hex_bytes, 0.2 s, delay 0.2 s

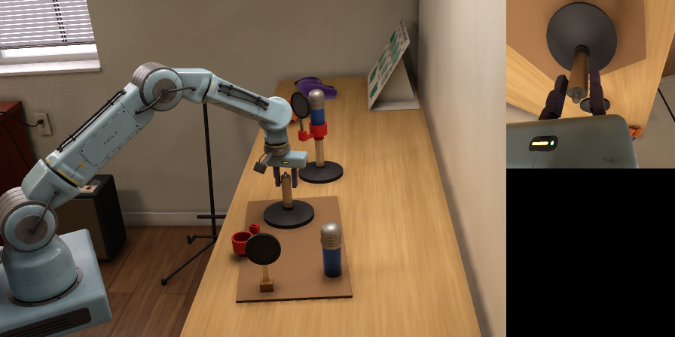R 0 738 1442, 0 100 0, -95 0 32, 35. Base. Camera 851, -4 43 90, 100 10 0

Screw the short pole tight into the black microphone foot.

85F7F28038028182AF83A800800800
